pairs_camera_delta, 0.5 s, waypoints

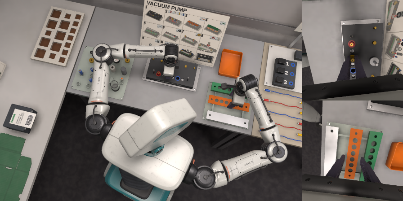R 407 2 1421, 0 30 96, 24 -93 29, 55. L 90 -134 1464, 1 30 96, 14 -95 29, 14. Base. Camera 2267, -1 -29 -96

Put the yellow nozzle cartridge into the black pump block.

L: position x=+0 y=+0 z=+1 rotation rx=+0.0 ry=+0.1 rz=+0.0 grip=+10 | base forward=+0 left=+0 turn_left=+0.0
